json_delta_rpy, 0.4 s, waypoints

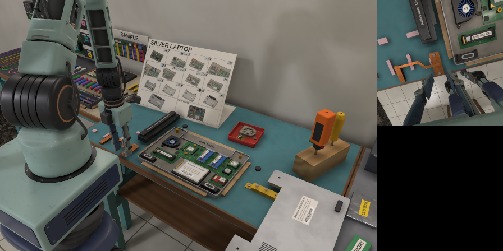R 337 124 43, 0 0 -100, -11 -99 -1, 42. Base. Camera -277 -503 709, 72 41 -56, 49 -87 -2

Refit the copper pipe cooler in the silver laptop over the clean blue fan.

{"arm": {"position": {"x": -3.4, "y": 2.3, "z": -14.6}}, "base": {"forward": 0.0, "left": -0.1, "turn_left": 0.0}}
